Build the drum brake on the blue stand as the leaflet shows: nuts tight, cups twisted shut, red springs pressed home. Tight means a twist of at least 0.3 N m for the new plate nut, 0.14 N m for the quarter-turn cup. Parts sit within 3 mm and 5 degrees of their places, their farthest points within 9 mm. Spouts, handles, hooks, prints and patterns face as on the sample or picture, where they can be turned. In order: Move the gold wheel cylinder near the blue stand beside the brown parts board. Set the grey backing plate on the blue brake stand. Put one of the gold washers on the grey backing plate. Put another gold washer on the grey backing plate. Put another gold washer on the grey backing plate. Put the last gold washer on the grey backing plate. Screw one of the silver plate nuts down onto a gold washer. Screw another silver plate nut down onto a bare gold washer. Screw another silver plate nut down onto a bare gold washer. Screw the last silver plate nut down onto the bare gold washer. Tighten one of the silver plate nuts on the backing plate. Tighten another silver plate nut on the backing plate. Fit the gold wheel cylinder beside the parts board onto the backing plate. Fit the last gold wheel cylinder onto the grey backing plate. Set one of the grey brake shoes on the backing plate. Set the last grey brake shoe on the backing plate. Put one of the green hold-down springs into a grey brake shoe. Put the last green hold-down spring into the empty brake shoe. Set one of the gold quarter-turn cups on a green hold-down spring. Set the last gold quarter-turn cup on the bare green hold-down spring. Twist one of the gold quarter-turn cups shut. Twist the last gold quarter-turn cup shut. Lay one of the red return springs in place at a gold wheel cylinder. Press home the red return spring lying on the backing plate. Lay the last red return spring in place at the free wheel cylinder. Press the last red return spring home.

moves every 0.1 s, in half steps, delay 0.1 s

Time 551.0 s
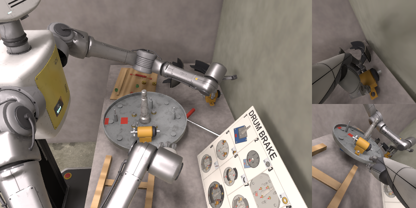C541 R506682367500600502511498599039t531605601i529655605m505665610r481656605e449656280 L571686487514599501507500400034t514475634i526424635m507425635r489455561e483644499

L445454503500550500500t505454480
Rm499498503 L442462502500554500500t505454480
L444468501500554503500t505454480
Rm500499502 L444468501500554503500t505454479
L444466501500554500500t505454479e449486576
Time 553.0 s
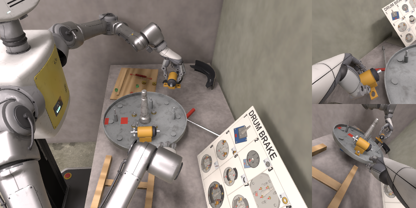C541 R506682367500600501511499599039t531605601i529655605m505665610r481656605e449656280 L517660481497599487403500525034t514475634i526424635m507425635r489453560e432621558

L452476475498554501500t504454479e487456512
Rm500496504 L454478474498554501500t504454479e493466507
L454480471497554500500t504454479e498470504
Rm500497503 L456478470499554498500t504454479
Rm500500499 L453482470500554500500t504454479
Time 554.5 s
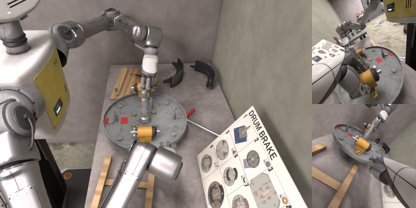C541 R506682367500600501511499599039t531605601i529655605m505665610r481656605e449656280 L486662462486599499494500600034t514475634i526424635m507425635r489453560e439620555

L497504500t504454480
Lt504454480
Lt504454480
Lt504454480
Lt504454480
Lt504454480
Rm499499501 Lt504454480i496526491
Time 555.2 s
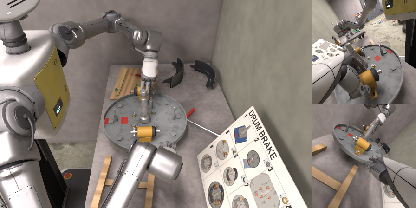C541 R506682367500600501511499599039t531605601i529655605m505666610r481656605e449656280 L486664462486599499494500600034t514475634i526424636m507425635r489453560e439621555

Lt504454480
Lt504454480
Rm500499502 L499494498t504454480
Lt503454480
Lt503454480
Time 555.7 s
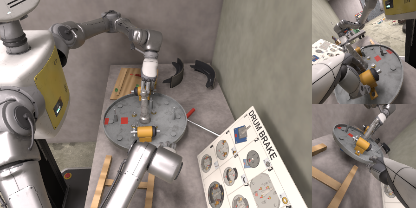C541 R506682367500600501511499599039t531605601i529655605m505666610r481656605e449656280 L486664462486599499494500600034t514475634i524424635m506425635r489453560e439621555

Rm500500501 Lt503454480
Rm500501500 Lt503454480
Rm500500501 Lt503454480i498526491
L499500496t503454480
Rm500499500 L499508491500502503500t503454479
Rm500499501 L499516491t503454479
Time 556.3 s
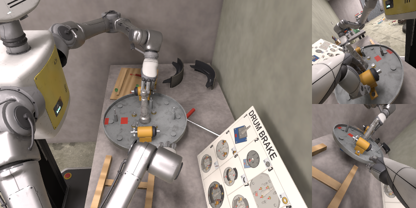C541 R506682367500600501511499599039t531605601i529655605m505666610r481656605e449656280 L486665462486599499494500600034t514475634i525424635m506425635r489453560e440622555

Rm500498502 L499518496t503454480
Rm500499501 L499520498t502454480
Rm500500499 L497524500t502454479
Rm500501498 L497522500t502454480
Rm500501498 L499514498t502454480
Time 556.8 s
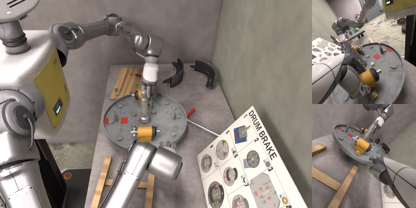C541 R506682367500600502511498599039t531605601i529655605m505665612r481656605e449656280 L486671461485599499495501600034t514475634i525425635m506426635r489453560e440625554

Rm500501497 Lt502454480
Rm500501497 Lt502454480
Rm500501496 Lt502454480
Rm500502495 L497504500t500475493i499513497m500512496
Rm500503494 Lt500501500i500501500m500501500
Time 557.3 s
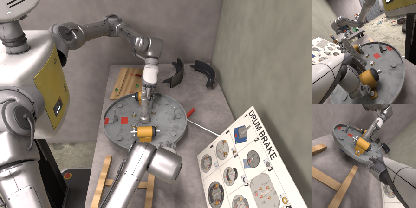C541 R506682367500600502511498599039t531605601i529655605m504666609r481656605e449657280 L487671461485599499495501600034t514475634i525425635m506425635r489453560e440626554

Rm500501499 L497502500i500499500m500499500
Rm500499503
L496498501t500499500i500499500m500499500
Rm500498503 L497496500t500500499i500499500m500499500
L498486501t499504499i500495500m500495500
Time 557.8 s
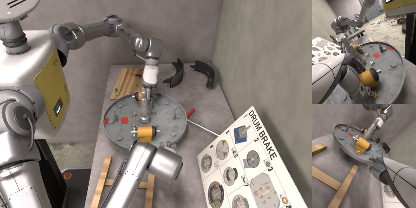C541 R506682367500600501511499599040t531605601i529655605m504667609r481656605e449656280 L486672461485599499495500600039t514478634i525423635m506424635r489453560e440626554

L502470503500498500500t499505500i500493500m500494500r500502505
L518460511502490499500t500500501i501504500m500505500r500503511
Rm500499502 L545460524502478499500t500500501i501511500m500509500r500503510
L574468540502466499500t500499500i500512500m500511500
L596482557502454496500t501491499i499501499m500505498r500500501
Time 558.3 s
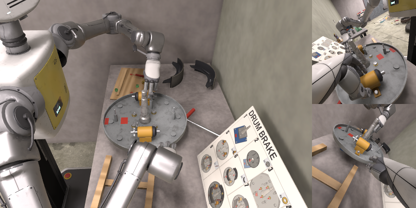C541 R506682367500600501511499599040t531605601i529655605m504667610r481656605e449656280 L495663465486599498481500598038t513481634i526428636m507426636r489457571e440621555

L606492564502448496500t501488499i499500499m500503498r500500499
Rm501499501 L611492565504446495500t501488499i500500499m500501499r500499498
L611492565504446495500t500502501i501499501m500500501r500500501
Rm501500500 L608494567504446495500t500502501i501502501m500503501r500500501
Rm500500499 L606498571504446495500t500499501i500503501e520496490
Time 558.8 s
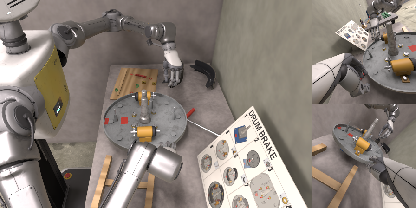C541 R506682367500600501511499599040t531605601i529655605m505666610r481656605e449656280 L524662482490599494439499579028t515473634i526427635m507429635r489456571e442620554

L604500575505446494500t501495500i500504500e523498488
Rm500500499 L600502580505444494500t501488497i499506498m500505498e522508486
Rm500499501 L596508584505444494500t503474491i498514496m500512495r500500497
L593512588506446495500t499500500i500501500m501500500r500500501
L589514591506446495500t498509503i501495502m500495502r500500501
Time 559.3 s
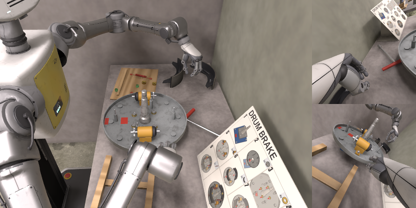C541 R506682367500600501511499599039t531605601i529655605m505666609r481656605e449656280 L550663503496600494409499542000t518454630i525439633m507439632r489456570e448621551

L585516594506446495500
L582520596508446497500m500497501
L580522600508446497500
Rm499499502 L579522598508446497500
L574520592508448497500
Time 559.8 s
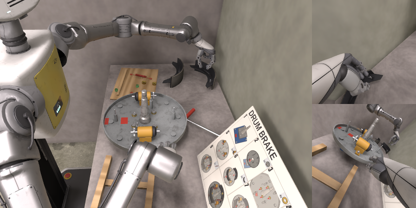C541 R506682367500600501511499599039t531605601i529655605m505666609r481656605e449656280 L569668526499600496400499501019t516467634i526432636m507432635r489456571e459624543

L564520582508454497500
Rm500500501 L549522564506466498500
Rm500499501 L526528536506480498500
Rm500497503 L509524513
Rm500494506
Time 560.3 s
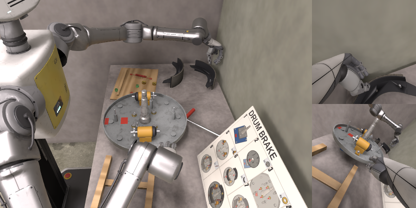C541 R506682367500600501511499599039t531605601i529655605m505666611r481656605e449656280 L582674542499600499404499471020t516468634i526432636m507432635r489456571e469627533

Rm500500499
hold
Rm500502497
Rm500501497 L499498498
Rm500501497
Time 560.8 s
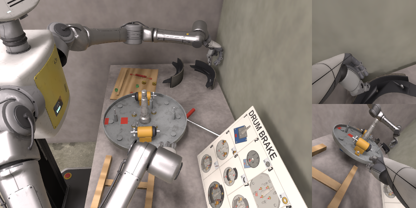C541 R506682367500600502511498599039t531605601i529655605m505665612r481656605e448656280 L582675542500600500404500471020t516468634i526432636m507432635r489456571e469627533

Rm500501496 L497506500
L497518500498498501500
Rm500499499 L497530500
Rm500500499 L497532500
Rm500498503 L497530500
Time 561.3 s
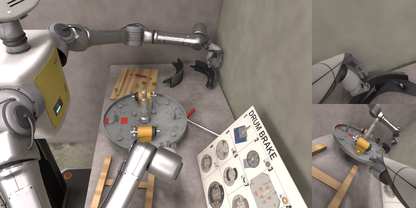C541 R506682367500600501511499599039t531605601i529655605m505666608r481656605e449656280 L582681542499600499404499470020t516468634i526432636m507432635r489456571e469630532

Rm500499502 L497528500e503508490
L497520500t500499500i500501500
L497508500t501492498i499504499m500503499r500500499
Rm500499502 L499500498t500499500i500502500m500501500r500501500
Lt500495499i500503499m500502499r500500499
